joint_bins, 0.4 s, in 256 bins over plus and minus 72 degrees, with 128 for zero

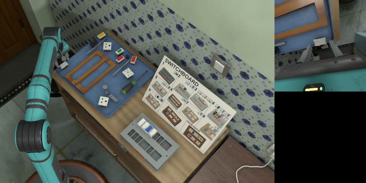R joints -37 6 98 0 76 -43, 579 392 64, 0 0 -100, -98 18 0, 59. Camera 33 -493 1500, 39 27 -88, 58 -82 0

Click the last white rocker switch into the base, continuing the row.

128 128 130 128 126 127 136
